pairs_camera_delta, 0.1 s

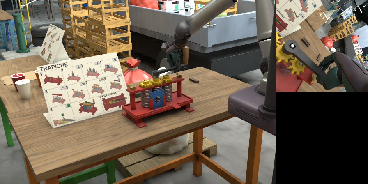R 188 -126 1611, 28 82 49, -51 -31 80, 16, tips 15 31 124, 24 62 126, 6 62 125, -10 43 56, -22 42 51. Base. Camera 707, -5 -93 -37

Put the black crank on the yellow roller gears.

position x=+0 y=+5 z=+1 rotation rx=+0.7 ry=+0.7 rz=-0.6 grip=-15 thumb thumb_x=+2 thumb_y=+25 thumb_z=-10 index index_x=-2 index_y=-15 index_z=-5 middle middle_x=-1 middle_y=-10 middle_z=-4 ring ring_x=+0 ring_y=+0 ring_z=+0 little little_x=+0 little_y=+0 little_z=+0 | base forward=+0 left=+0 turn_left=+0.0
